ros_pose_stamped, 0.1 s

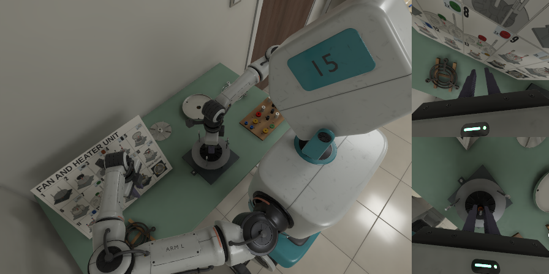R 388 26 916, 0 0 -100, 64 -77 0, 20. L 459 363 910, 0 0 -100, 56 -83 0, 26. Camera 59 388 1809, 37 -37 -85, -71 -71 0
right_pose: {position: {x: 0.3878, y: 0.0260, z: 0.9156}, orientation: {x: 0.940, y: 0.342, z: 0.001, w: 0.001}}
right_gripper: {position: 0.0200}
left_pose: {position: {x: 0.4591, y: 0.3631, z: 0.9099}, orientation: {x: -0.956, y: -0.294, z: 0.001, w: 0.001}}
left_gripper: {position: 0.0260}

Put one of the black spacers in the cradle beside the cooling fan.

right_pose: {position: {x: 0.3877, y: 0.0260, z: 0.9226}, orientation: {x: 0.940, y: 0.342, z: 0.001, w: 0.001}}
right_gripper: {position: 0.0280}
left_pose: {position: {x: 0.4593, y: 0.3632, z: 0.9098}, orientation: {x: -0.956, y: -0.294, z: 0.001, w: 0.001}}
